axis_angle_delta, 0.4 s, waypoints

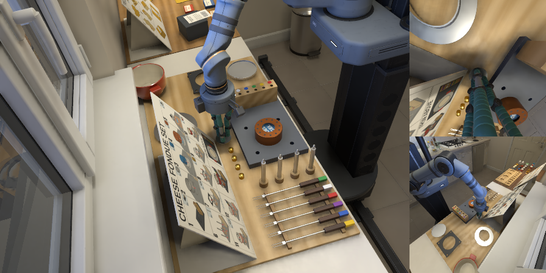R 554 174 837, 0 0 -100, -34 -94 0, 16. Base. Camera 694 929 1662, -7 -68 -73, -96 24 -13

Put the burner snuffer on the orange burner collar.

position: 0.0 0.0 0.3; gripper: 0.0
